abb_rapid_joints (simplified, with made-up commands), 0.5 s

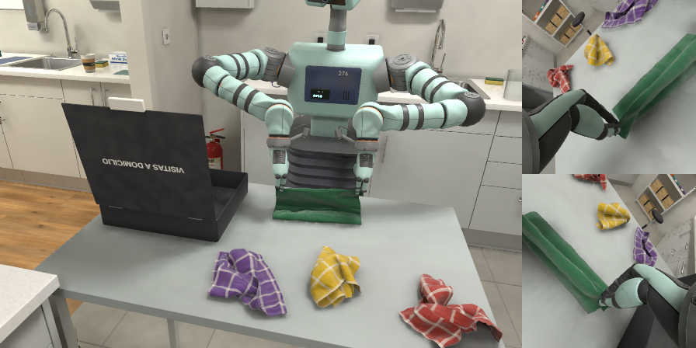R joints 92 51 -89 103 92 -76 92, 506 -107 79, -28 -3 -96, 95 11 -28, 0, tips 12 35 106, 14 45 106, 5 38 53. L joints 76 49 -69 109 92 -103 115, 480 107 79, -27 -4 -96, -95 -12 28, 0, tips 13 -31 105, 15 -42 105, 5 -38 53. Torso joints 250. Base. Camera 1502 36 598, -88 -18 -43, -20 98 1
T_ROB_R: MoveAbsJ [91.8,51.5,-89.5,102.5,92.4,-75.6,91.5], v10, fine, tool0;
T_ROB_R: g_MoveTo 0.0;
T_ROB_R: Set_thumb [12.4,34.5,105.7];
T_ROB_R: Set_index [13.6,45.1,106.0];
T_ROB_R: Set_middle [5.3,37.6,52.7];
T_ROB_L: MoveAbsJ [75.9,48.9,-69.1,108.9,91.8,-102.5,114.9], v10, fine, tool0;
T_ROB_L: g_MoveTo 0.0;
T_ROB_L: Set_thumb [12.9,-31.4,105.1];
T_ROB_L: Set_index [14.7,-42.3,105.3];
T_ROB_L: Set_middle [5.3,-37.6,53.1];
Set_torso [249.8];
Set_base [0.0,0.0,0.0];

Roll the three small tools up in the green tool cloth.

T_ROB_R: MoveAbsJ [91.0,45.2,-88.3,86.3,104.0,-77.8,78.4], v150, fine, tool0;
T_ROB_R: g_MoveTo 0.5;
T_ROB_R: Set_thumb [14.4,55.2,97.7];
T_ROB_R: Set_index [17.7,25.8,97.9];
T_ROB_R: Set_middle [5.3,37.6,52.6];
T_ROB_L: MoveAbsJ [76.4,44.5,-67.8,94.0,98.7,-100.9,103.1], v150, fine, tool0;
T_ROB_L: g_MoveTo 0.2;
T_ROB_L: Set_thumb [14.4,-49.8,97.8];
T_ROB_L: Set_index [17.0,-26.0,98.1];
T_ROB_L: Set_middle [5.3,-37.6,53.0];
Set_base [-0.2,0.1,0.0];
